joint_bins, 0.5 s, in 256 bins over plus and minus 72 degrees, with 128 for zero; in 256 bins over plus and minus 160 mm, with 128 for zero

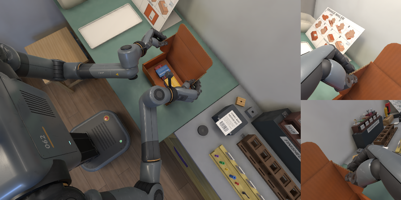R joints 27 36 -53 106 -24 -80 154, 637 -120 975, 80 33 -50, 39 -92 2, 0, tips 18 42 123, 24 57 126, 6 55 124, -13 51 120. L joints 12 13 -32 102 -36 -64 130, 645 119 975, 78 -38 -50, -45 -90 -1, 0, tips 18 -37 123, 24 -52 125, 6 -50 124, -13 -48 119. Torso joints 680. Base. Camera 317 -180 1595, 18 16 -97, 82 -56 6

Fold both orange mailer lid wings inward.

129 126 127 126 127 125 129 6 123 96 145 130 153 139 128 137 132 127 132 129 130 128 126 126 126 125 132 1 125 157 142 130 106 137 128 117 132 128 126 128 128 128 128 128
